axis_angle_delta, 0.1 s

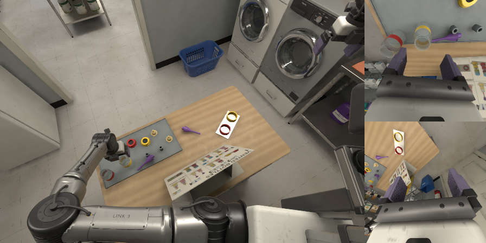R 622 -163 583, 0 0 -100, 0 -100 0, 94. L 270 664 193, 0 0 -100, 37 -93 0, 77. Base. Camera 47 287 1002, 48 10 -87, 13 -99 -4

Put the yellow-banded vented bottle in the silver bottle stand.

right position: 0.0 0.0 0.0
left position: -0.1 0.5 -2.1; rotation: -0.02 -0.05 1.00 1.5
base: 0.0 0.0 0.0
